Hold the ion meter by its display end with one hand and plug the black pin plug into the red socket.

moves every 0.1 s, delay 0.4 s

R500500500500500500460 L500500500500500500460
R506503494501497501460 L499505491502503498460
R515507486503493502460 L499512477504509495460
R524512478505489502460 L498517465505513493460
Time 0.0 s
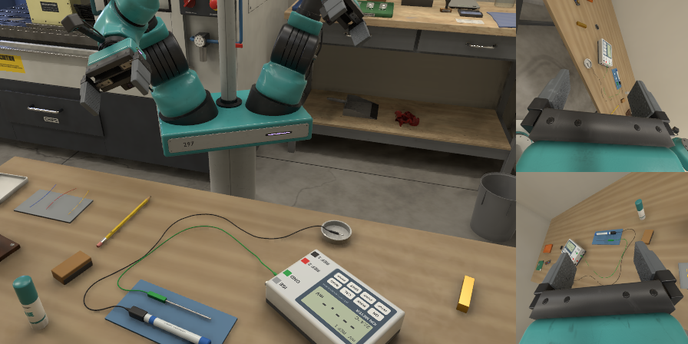C533 R439574421515538409408540501094 L551559485516539409434436461094

R529513474505486502460 L497519460506515493460
R530514472505485503460 L497520458506517493460
R531514471505484504460 L498521457505517493460
R531514472505485504460 L497520459505517493460
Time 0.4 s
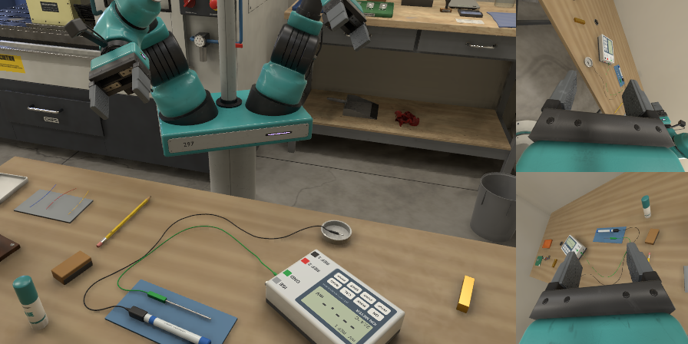C533 R443576417521541411408538496068 L550563478510542410428441464070

R532515471505485505463 L497520458505518493462
R532514472505485505500 L497519460504518493500
R533515470505485505500 L497519459503518493500
R533514470504485505500 L498518460503518494500
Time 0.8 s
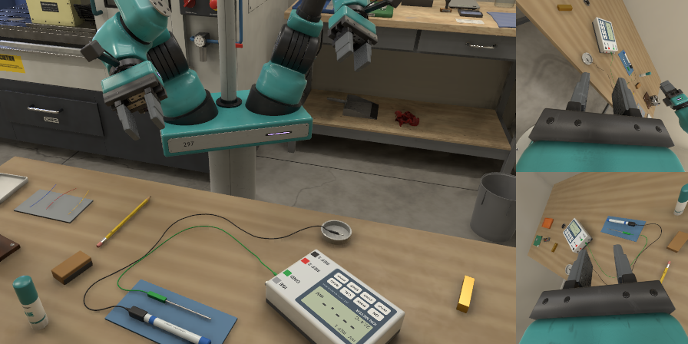C533 R456582405538549421409534478032 L549572460493550413415452479034

R533513470504485506500 L498518461503517494500
R533514470504486507500 L498519461503517493500
R533515470503486507500 L497519460502518493500
R532515469502487507500 L498520460501518492500
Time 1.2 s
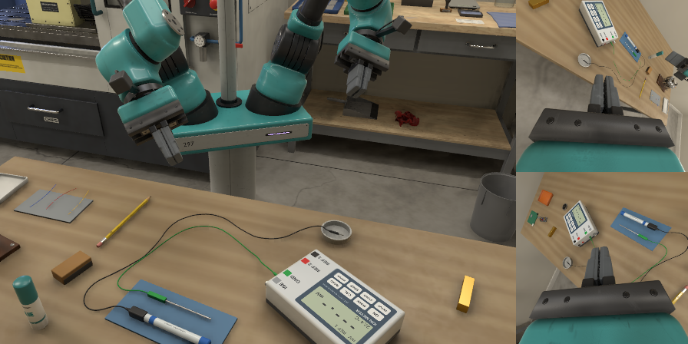C533 R470589393549558435413529460000 L548580442476556421408462501000

R532515470502487508500 L498519461501518492500
R532515470502488508500 L499519461502517492500
R530515470501489508500 L499519461501517492500
R530516468500490509500 L499520460501517491500
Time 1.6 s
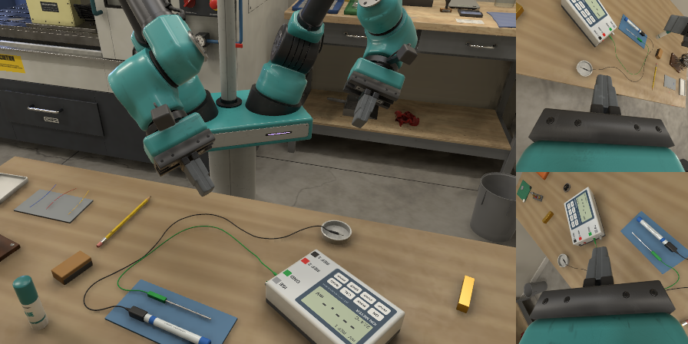C533 R485596380555566449421523444000 L548589424462563432407471524000

R531517469500491509500 L499520460501516490500
R530517469499492508500 L499521459500516490500
R529518469498493508500 L500523458500516490500
R525520470498495508500 L501526458500514490500
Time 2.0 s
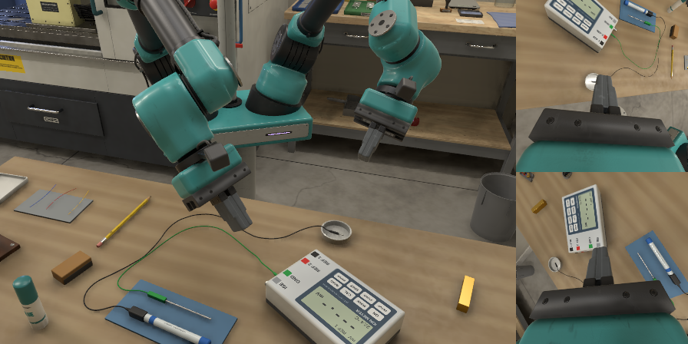C533 R498602366554575461429515431000 L547597407454570445414481548000

R521522473498497506500 L501527461500512490500
R516523476498498503500 L502528465499509492500
R510522481498499501500 L503528473499504496500
R504517487 L504523483
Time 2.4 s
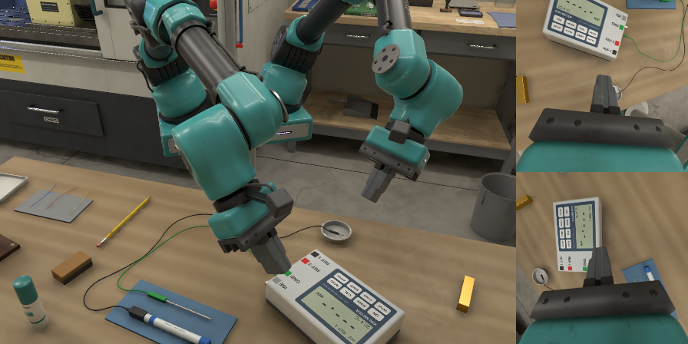C533 R511610353548581466437505423000 L548607389454578458426493567000

R501509494 L502512492
hold
hold
hold
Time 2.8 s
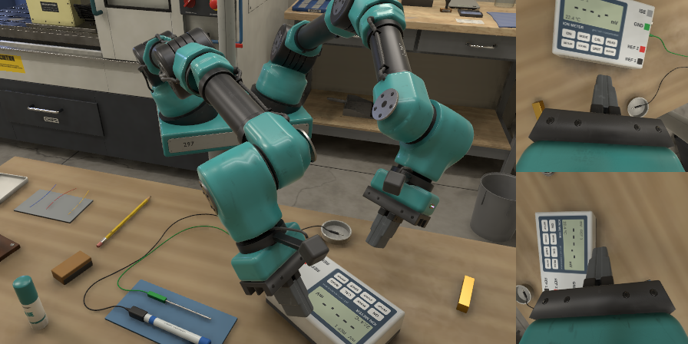C533 R517619344545582465439500421000 L549619376457582462434500575000

R498512502 L498511500
R497524505 L495523499
R497529506 L493529498
R499524508 L493524497
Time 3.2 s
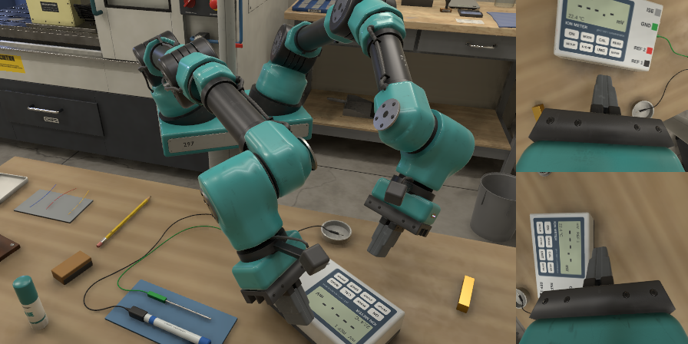C533 R518620343545582465438500421000 L549620375457582462433500574000

R503517508 L492517494
R507506508 L491507493
R508501508 L492501493
R507500507 L493500494
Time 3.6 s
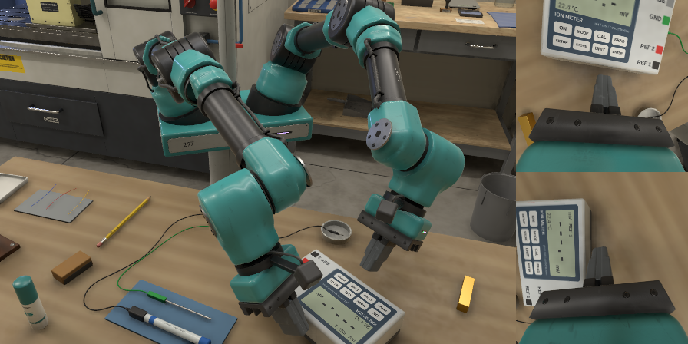C533 R517630345545582465438500421000 L547629374457582462433500574000

R506500505 L492500495
hold
hold
hold
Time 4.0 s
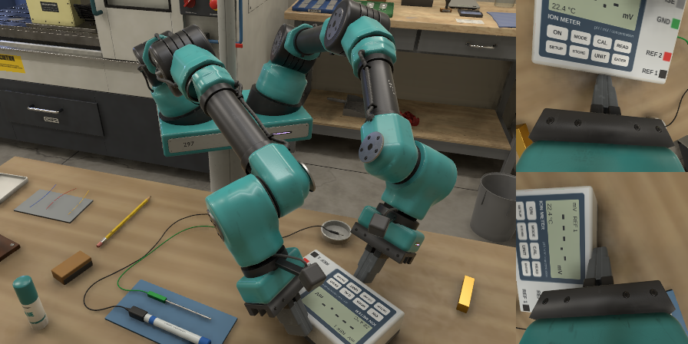C533 R518633348545582464438500421000 L545633372457582462433500574000

R503500507 L492500499499503501500
R498500511 L491500501499506501500
R492500517 L489500503499511501500
R488500522 L488500505500514500500
R484500527 L486500506500517500500
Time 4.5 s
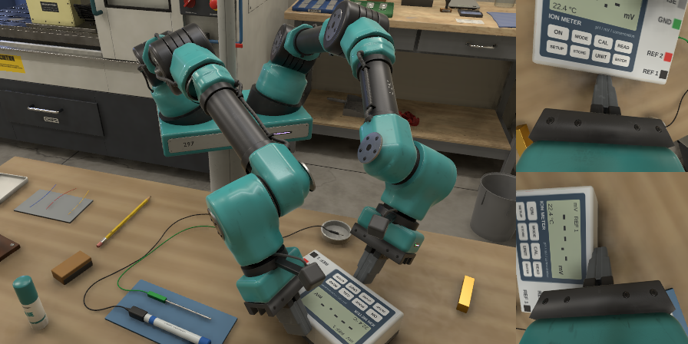C533 R518633348544582464437500422000 L545632372458582462433500574000

R483500529 L485500506499518501500
R484500528 L484501506500518501500
R487500525 L485500506500516501500
R491500520 L486501504500513501500
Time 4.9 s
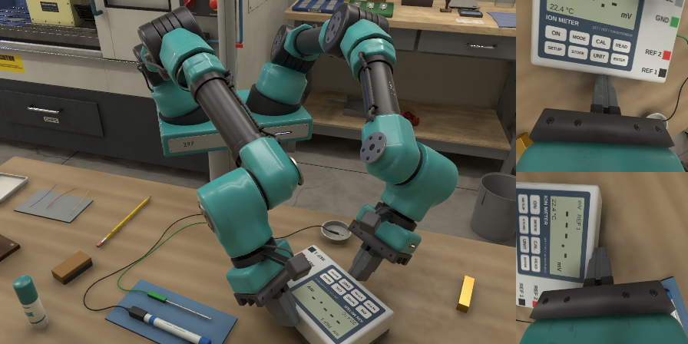C533 R513633353545582464437500422000 L542632374453582468444500583000

R496499515 L489500502500509501500
R500500508 L491501501
R503500504
hold
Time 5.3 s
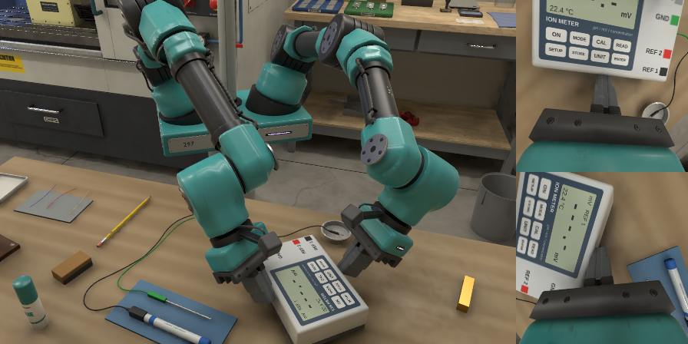C533 R505633363545582464437500422000 L538632377447582481466500594000

hold
hold
R497494500 L501495501500501501512
R491487498 L508488503
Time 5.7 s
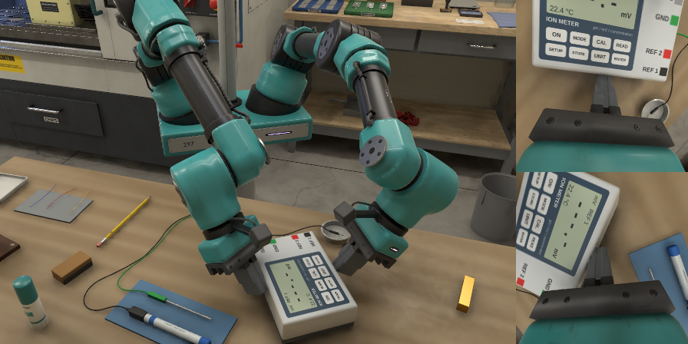C533 R502633367545582464438500422000 L537632377445582485474500596000

R491471496501500498500 L509474504498503500500
R497462495503501496500 L506465504496508499500
R503467492507503492500 L502471505492516497500
R507483489511504488500 L501487507488522497500
R508492488512505486500 L499495508486526497500
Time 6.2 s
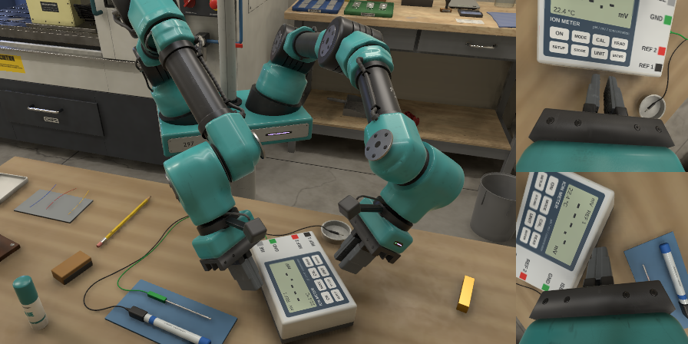C533 R500629366545582465438500421000 L539629378444582486475500597012

R509494488512506486500 L500497509486527497500
R509497488512505486500 L499500508487526498500
R508497488512505486500 L500500508486526498500
R508498487512506486500 L499501508486527498500
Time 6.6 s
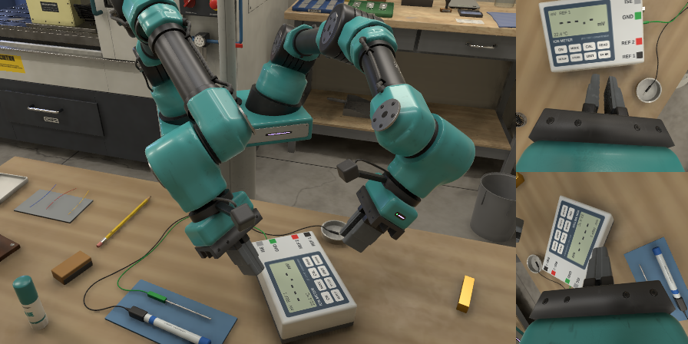C533 R502617362554579472435518426000 L540619381445582488501515599012

R509502487511505487500 L499500509486527498500
R507512489508504490500 L499502509486527499500
R505518492504502494500 L500501508486527500500
R503513496 L500501508487526500500
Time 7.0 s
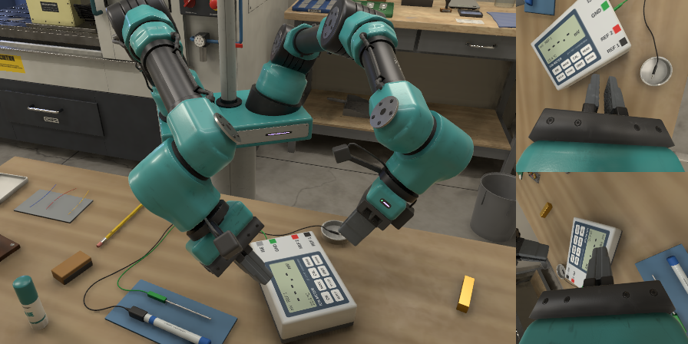C533 R505616357568571481436544437000 L539619385445583493540533585012

L499501508487526500500
R500500500 L499500508486527500500
L499501508486527500500
L499500509486526501500
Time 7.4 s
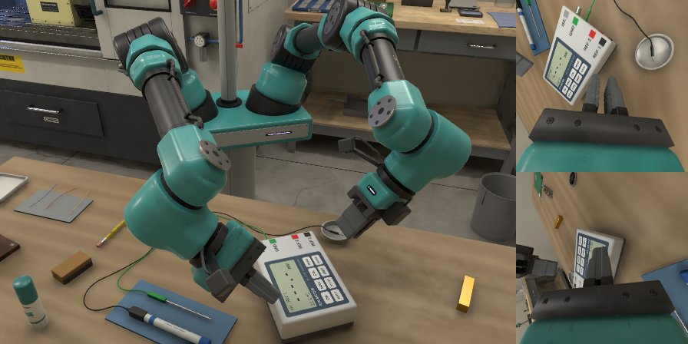C533 R508621353575564485439558446000 L539619388445583498570547554012

L499501509487526501500
L500501508486527502500
R499500499 L499501508486527502500
L500500508486527502500
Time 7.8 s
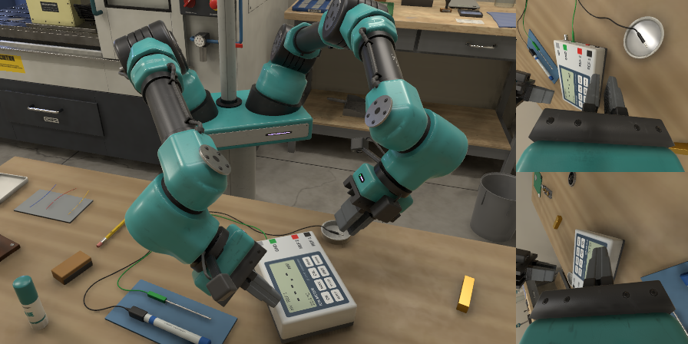C533 R509621353575564485440558445000 L538620392445584503583554512012

L499501508487527503500
L500501508487527503500
L499501509487527504500
L499500509486527504500
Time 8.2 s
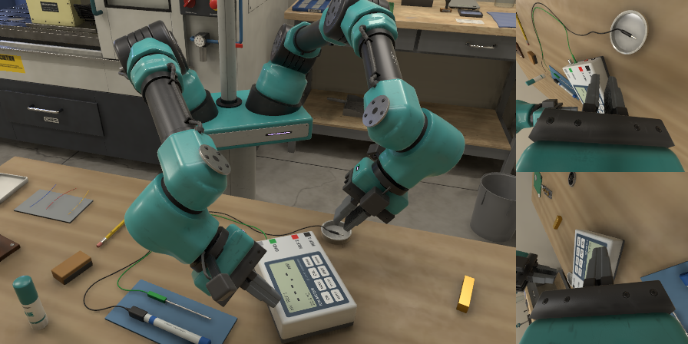C533 R508621353575564485439558445000 L538620395446584507578554468012

L499502508486526504500
L499501508487526505500
L499502509487526505500
L500502509487526505500
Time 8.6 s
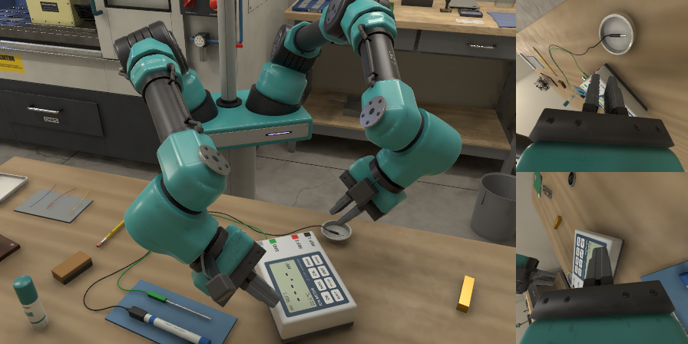C533 R508621353575564485439558445000 L538620399446583513554546430012

L500502509487527505500
L499503509487527506500
L499502509487526507500
L499504509487526507500
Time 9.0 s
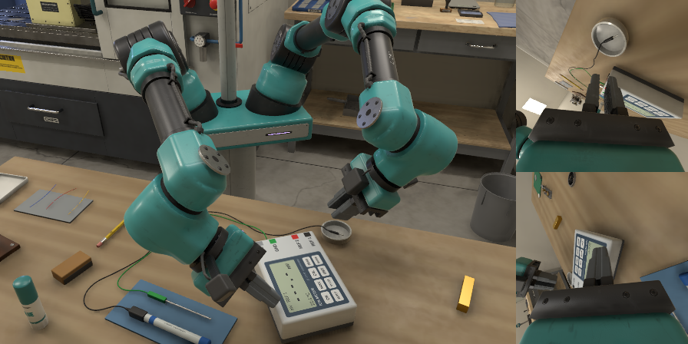C533 R508621353575564485439558445000 L537621403447583517519531407012

L499507510488525506500
L499513511492517504500
L499518510496508503500
L500514506498503501500
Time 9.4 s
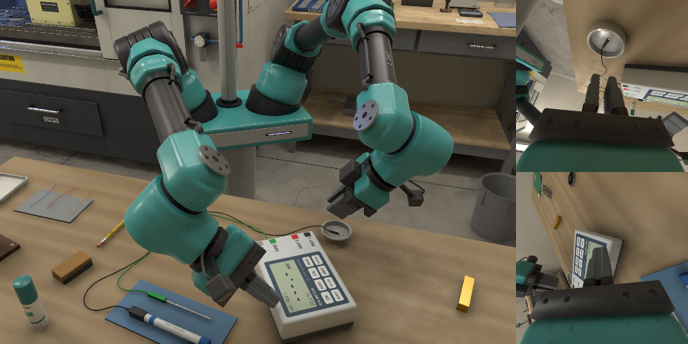C533 R508621353575564485439558445000 L537622407447582522478512403012

L500505502
hold
hold
R506504501500500500525 L499505500500499500500
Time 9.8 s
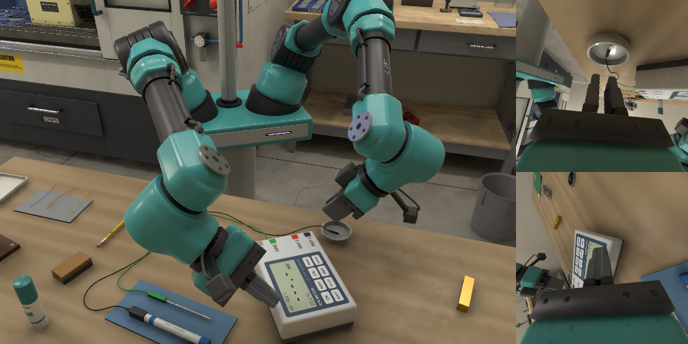C533 R508621353575564485439558445000 L537628411448582525457500409012

R511508501 L497510499500498500500
R510510501 L496512499500498500500
R505509501 L496511499500498500500
R503507501 L498510499
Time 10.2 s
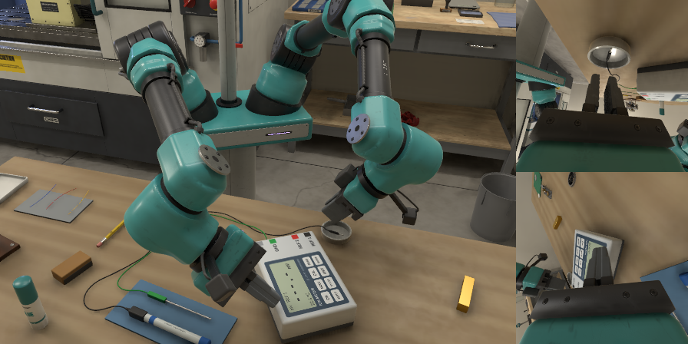C533 R508621353575564485439558445000 L536629411448582524457500410012

R502507501 L499508500
R501507500 L499507500
R502508500 L500507500
R502507500 L500506500
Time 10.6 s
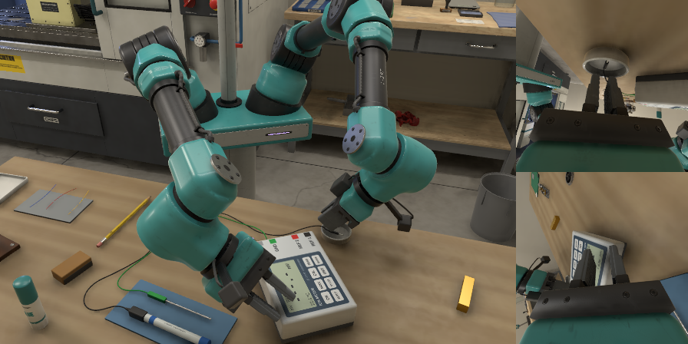C533 R512625353575564485439558445025 L535634411447582523460500408012

R502507501 L500505500
R502508501
L500504500
R502508501501499501500
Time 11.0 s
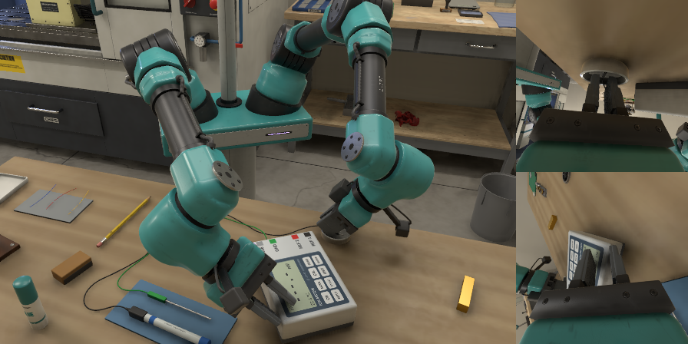C533 R512627353575564485439558445026 L535637411447582523460500408012

hold
hold
L500503500501500500488
hold
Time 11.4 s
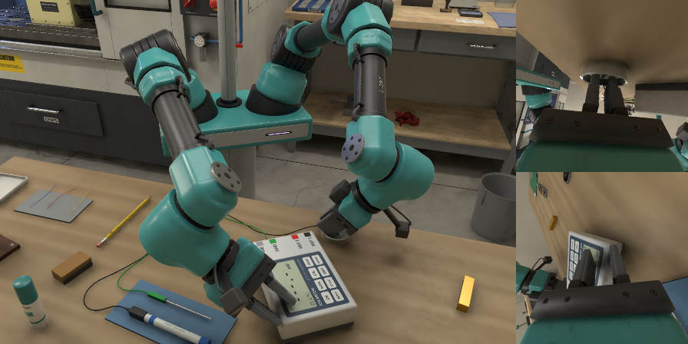C533 R512627353576564485440558446026 L535637411447582523460499408012

hold
hold
hold
hold
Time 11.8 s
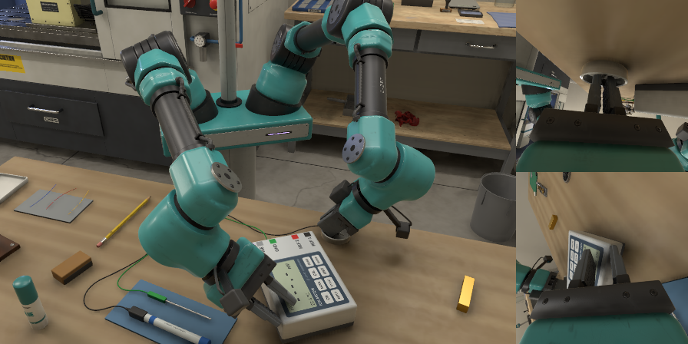C533 R512627353576564485440559446026 L535637410447581523460500408005

L499493501500500500508
L498484501499501499500
L496481503497505496500
L493487507494509494508
L491494508492511492500
L491500509492513491500
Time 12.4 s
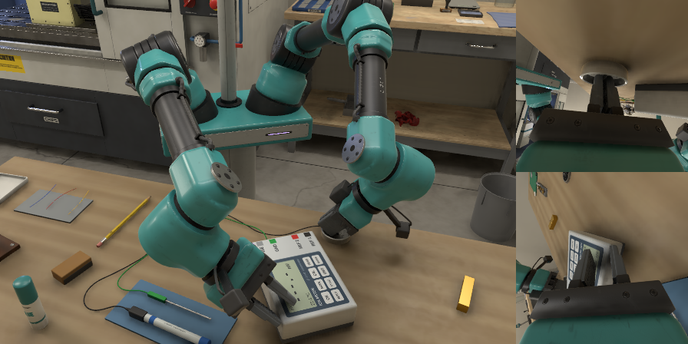C533 R512627353576564485440559446026 L535636411447582523460500408003

L490502509492514491500
L490502509491513491500
L490502509491513490500
L491502509492513490500
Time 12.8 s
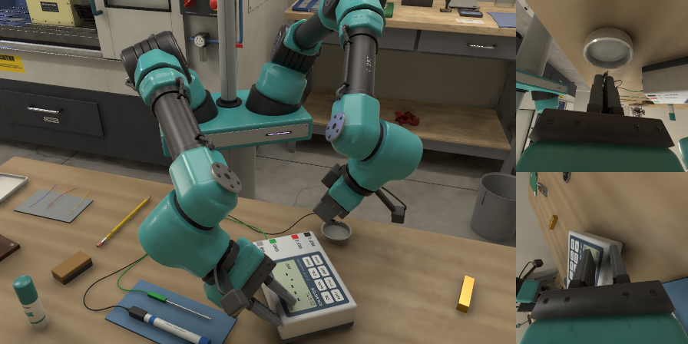C533 R512627353576564485440559446026 L532630413457587522450497414004

L490503508491514491500
L492505507491513491500
L495510505492512491500
L498514503492512491500
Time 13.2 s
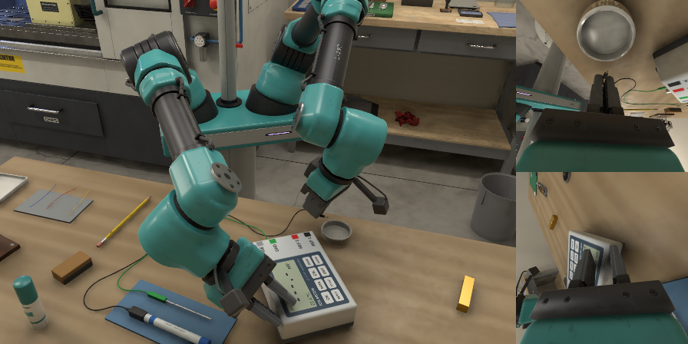C533 R512627353576564486440559446026 L528631417473595517433495426004

L500516501494510493500
L500514500495507495500
L500511499
L500508499499501499500
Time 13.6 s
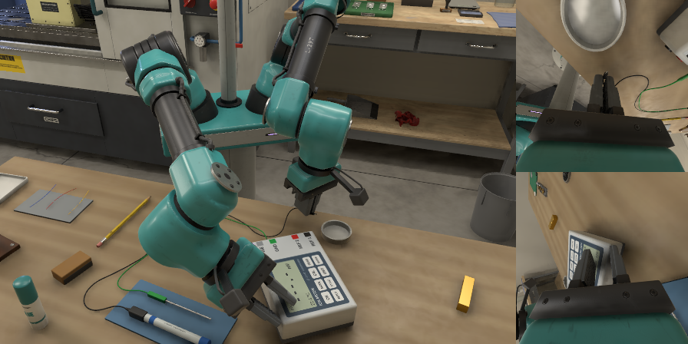C533 R512627353576564485440559446026 L524634420490599509419497441004

L501507500
L500508501500500500508
hold
hold
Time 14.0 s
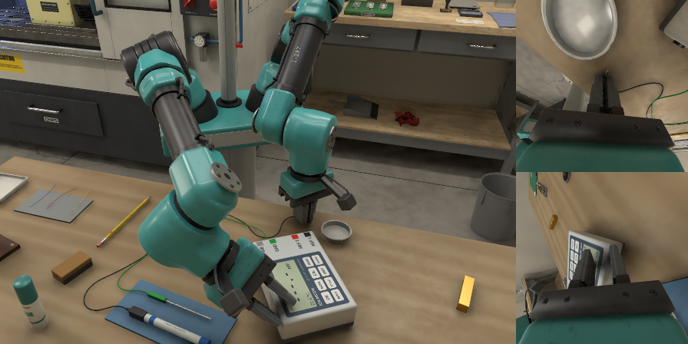C533 R512627353576564485440559446026 L524640420498600502413500450004

hold
hold
R502507501500500501495 L500495501501500500504
L499483500501501501500
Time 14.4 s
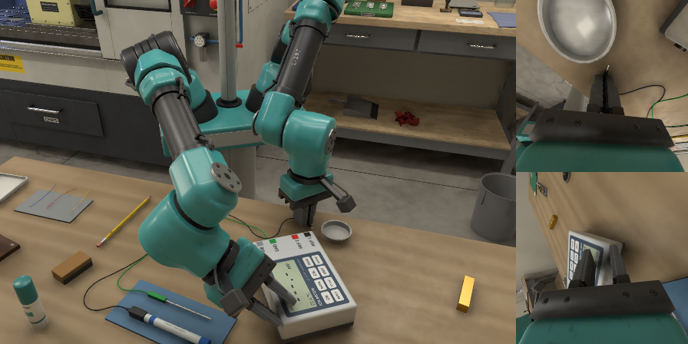C533 R512627353576564485440559446026 L524640420499600502413500451004

L495471497502503503500
L489466493504506505500
L484472490505509508500
L481483488507510510500
L480490485507511511500
